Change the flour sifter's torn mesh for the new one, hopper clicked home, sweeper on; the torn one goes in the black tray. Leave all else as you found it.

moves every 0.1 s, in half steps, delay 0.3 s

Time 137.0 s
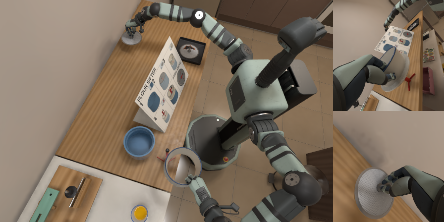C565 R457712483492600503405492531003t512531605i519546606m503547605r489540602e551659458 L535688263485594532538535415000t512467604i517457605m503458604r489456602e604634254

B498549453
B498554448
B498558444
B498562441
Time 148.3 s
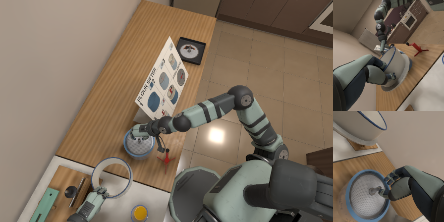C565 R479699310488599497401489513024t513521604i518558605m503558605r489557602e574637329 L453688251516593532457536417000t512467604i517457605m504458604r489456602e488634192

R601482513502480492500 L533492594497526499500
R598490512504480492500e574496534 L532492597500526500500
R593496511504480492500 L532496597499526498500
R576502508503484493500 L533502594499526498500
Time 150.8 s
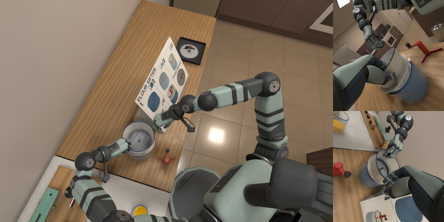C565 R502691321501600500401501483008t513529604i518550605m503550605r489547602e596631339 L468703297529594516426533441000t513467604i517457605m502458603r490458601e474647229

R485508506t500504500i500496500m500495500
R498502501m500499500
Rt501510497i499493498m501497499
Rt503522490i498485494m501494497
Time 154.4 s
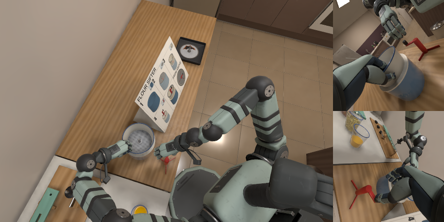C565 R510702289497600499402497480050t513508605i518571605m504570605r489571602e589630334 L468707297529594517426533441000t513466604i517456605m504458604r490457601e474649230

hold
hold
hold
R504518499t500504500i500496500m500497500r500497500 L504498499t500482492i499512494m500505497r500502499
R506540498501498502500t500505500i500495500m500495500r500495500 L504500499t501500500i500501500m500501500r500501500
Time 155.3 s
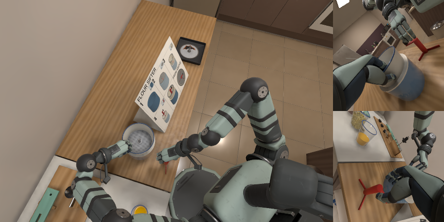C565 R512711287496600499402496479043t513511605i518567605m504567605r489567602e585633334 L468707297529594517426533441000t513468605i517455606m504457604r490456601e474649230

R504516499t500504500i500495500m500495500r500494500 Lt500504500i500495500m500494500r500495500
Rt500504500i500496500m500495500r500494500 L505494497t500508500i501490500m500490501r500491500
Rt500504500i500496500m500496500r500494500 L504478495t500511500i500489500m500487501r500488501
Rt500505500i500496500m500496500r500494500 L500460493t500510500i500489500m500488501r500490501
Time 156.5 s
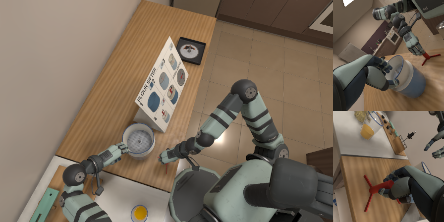C565 R512722288496600499402496479019t513522605i518553606m504554605r489547603e579639337 L464689286526594521432534434030t513482604i517439605m504440605r490439602e476641218

Rt501514496 L473496404503474501500
Ri500491497m500494498 L476502412501476502500
L483508434501482502500
L491512458501490502500
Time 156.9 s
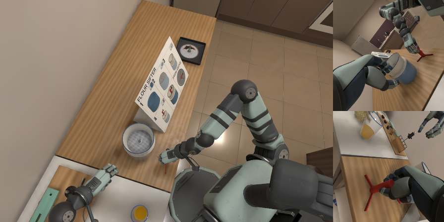C565 R512722287496600499402496479016t513525604i517554606m503554605r489548603e579639337 L456686264521594528447535423030t513482604i517439605m504440605r490439602e483635202

L498508482500496500500
hold
L503498501
hold
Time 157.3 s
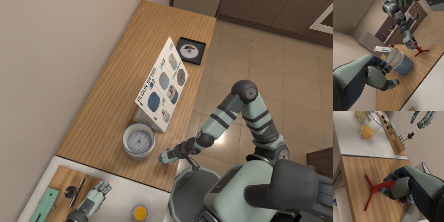C565 R512722287496600499402496479016t513525604i518553605m503554605r489548603e580639337 L452688252517593532456536418030t513482604i517439605m504440605r490439602e487635193

hold
R502480499
R503458501
R505440504
R510430510
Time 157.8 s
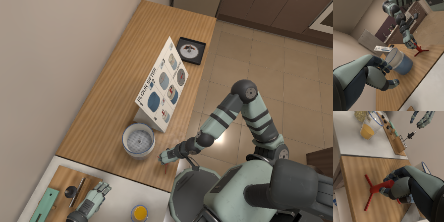C565 R512722288496600499402496479016t513525604i518553605m503554605r489548603e579639337 L452688252517593532456536418030t513482604i517439605m504440605r490439602e487635193

R515420521
R517410532e559474508
R512404535e558478506
R503404537e547480497
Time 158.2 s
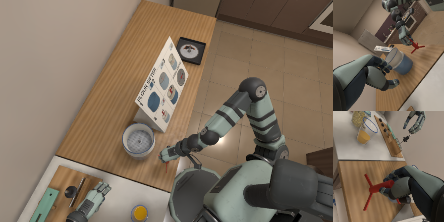C565 R512710289496600499402496479016t513525604i518553605m503554605r489548603e586633336 L452688252517593532456536418030t513482604i517439605m504440605r490439602e487635193

R488406535e526480489
R469410533t501516495i499491497m501493497e505482482
R444428531t501518494i499489496
R424448531500502500500t501520493i499488496m501492497
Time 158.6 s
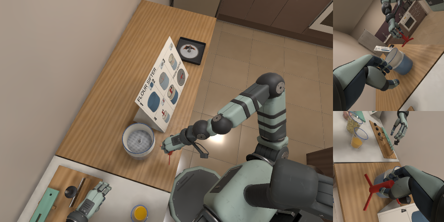C565 R514691296496600499402496479016t513525604i518553605m503554605r489548603e598628337 L452688252517593532456536418030t513482604i517439605m504440605r490439602e486635193

R413472528
R406492526
R410512525t501519493
R421522523
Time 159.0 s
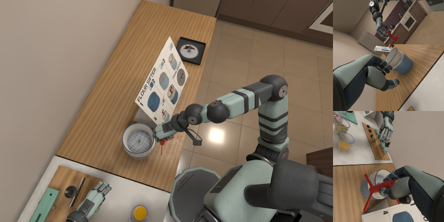C565 R502675303497600499402497480015t513525604i518553605m503554605r489548603e594625331 L452688252517593532456536418030t513482604i517439605m504440605r490439602e486635193

R445526516
R468522507
R489512502t501516495i499490497m501493497
R500504500t500513496i499492497m501494497
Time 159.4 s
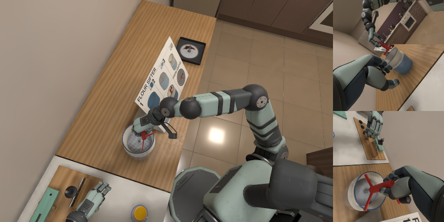C565 R483677309497600499402497480015t513526604i518553605m503554605r489548603e578629324 L452689252517593532456536418030t513482604i517439605m504440605r490439602e487635193

hold
hold
Rm500494498
hold
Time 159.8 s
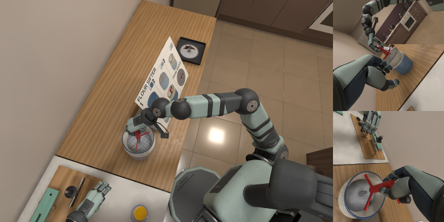C565 R478680310497600500402497480015t513525604i518553605m504554605r489548603e574632323 L452688252517593532456536418030t513482604i517439605m504440605r490439602e487635193

hold
R504516499
R504534499504500499500
R504544499
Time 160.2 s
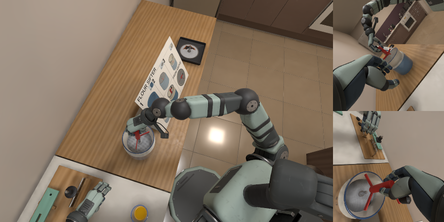C565 R478680310496600500402496480016t513525604i518553605m503554605r489548603e574632323 L452688252517593532456536418030t513482604i517439605m504440605r490439602e487635193

R503546501503500501500
R503546501
R504546499
R504542499e489524515
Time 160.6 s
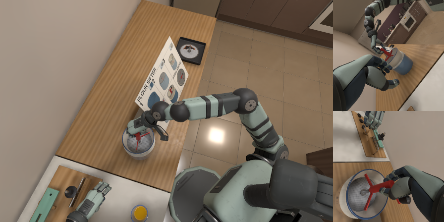C565 R478686310497600502402497480016t513525604i518553605m503554605r489548603e573633324 L452688252517593532456536418030t513482604i517439605m504440605r490439602e487635193

R503536501
R503528501
R504520499
R504510499
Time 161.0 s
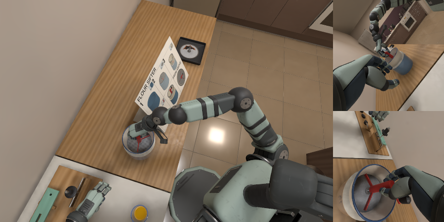C565 R478697310497600502402497480016t513525604i518553605m503554605r489548603e572637327 L452688252517593532456536418030t513482604i517439605m504440605r490439602e487635193

hold
Rt502515495i499491497m501493497
Rt502517494i499489497m501492497
Rt502519493i499488496
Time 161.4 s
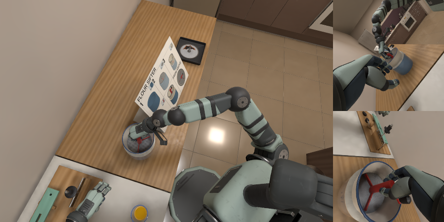C565 R478701310496600502402497480016t513525604i518553605m503554605r489548603e571639329 L452688252517593532456536418030t513482604i517439605m504440605r490439602e487635193

hold
hold
Rt500510497i499494498m500496498
R503504501t500499500i500499500m500499500
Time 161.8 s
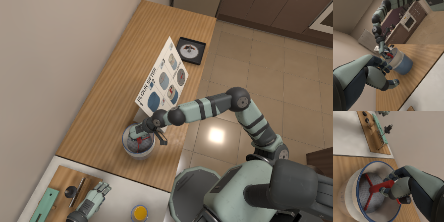C565 R478701310496600502402497480016t513525604i518553605m504554605r489548603e571640329 L452688252517593532456536418030t513482604i517439605m504440605r490439602e487635193

Ri500501500m500501500r500501500
hold
Rt500500499i500501500m500502500r500502500
Rt500499500i500501500r500502500
Rt500495500i500505500m500505500r500506500
Rt500491500i500510500m500508500r500509500
Rt499489500i500511500m500511500r500513500
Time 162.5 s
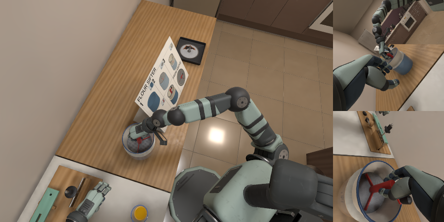C565 R478702310497600502402497480020t513523604i518555605m504556605r489550603e571640329 L452688252517593532456536418030t513482604i517439605m504440605r490439602e487635193

R504494499t499489500i500511500m500511500r500515500
R504476499r500513500
R504454499
R503428498
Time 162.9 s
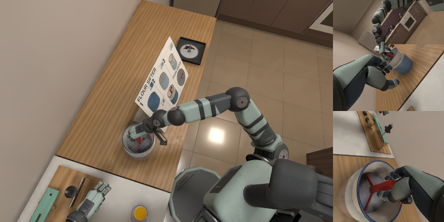C565 R478702310497600502402497480039t513514604i518565605m504565605r489561603e571640329 L452688252517593532456536418030t513482604i517439605m504440605r490439602e487635193

R506414498
R519426496
R540448492
R571466487
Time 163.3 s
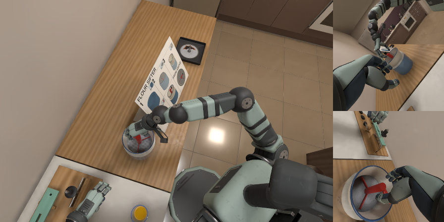C565 R478690310497600502402497480049t512508604i518570605m503570605r489571603e573636326 L452688252517593532456536418030t513482604i517439605m504440605r490439602e487635193

R597478486e572476538
R607490482
R600500482
R576508487
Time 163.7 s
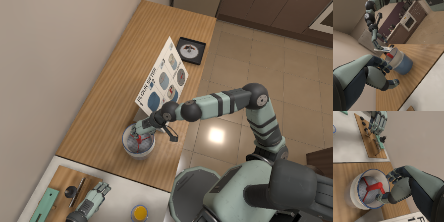C565 R489680308496600502402497480050t512508604i518570605m503570605r489571603e581629326 L452688252517593532456536418030t513482604i517439605m504440605r490439602e487635193

R549512490
R524510496
hold
hold
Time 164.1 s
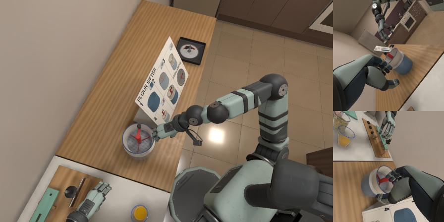C565 R507681305496600502402496480050t512508604i518570605m503570605r489571603e597626334 L453688252517593532456536418030t513482604i517439605m504440605r490439602e486635193

hold
hold
L504498499
hold
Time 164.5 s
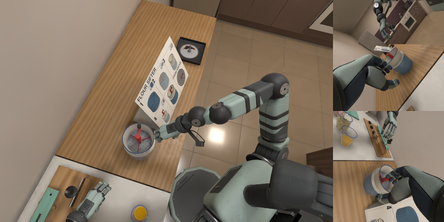C565 R509682304497600502402497480050t512508604i518570605m503570605r489571603e599626335 L452688252517593532456536418030t513482604i517439605m504440605r490439602e486635193

hold
hold
hold
hold
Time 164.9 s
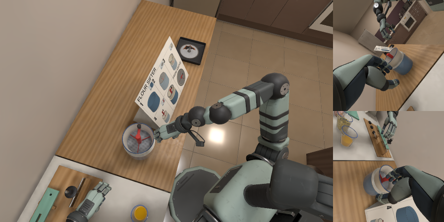C565 R509682304497600502402497480050t512508604i518570605m503570605r489571603e599626335 L452688252517593532456536418030t513482604i517439605m504440605r490439602e486635193

hold
hold
hold
hold
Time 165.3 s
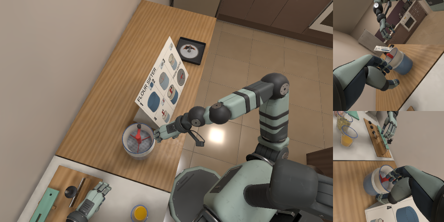C565 R509682304497600502402497480050t512508604i518570605m503570605r489571603e599626335 L452688252517593532456536418030t513482604i517439605m504440605r490439602e486635193

done
